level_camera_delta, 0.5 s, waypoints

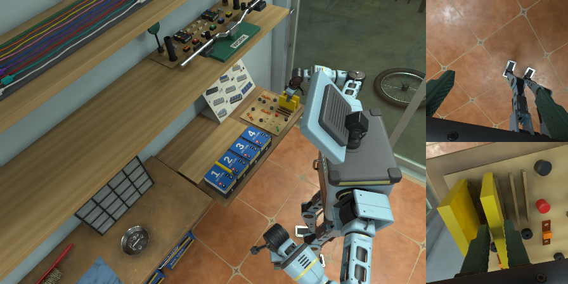R 304 1360 1328, -14 98 10, -63 -1 -78, 20. L 80 1244 341, 0 100 0, -5 0 100, 104. Base. Camera 1474, -11 79 60, 99 14 0

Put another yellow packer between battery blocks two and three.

R500483500500502500481 L500500500500501501500 B500500500
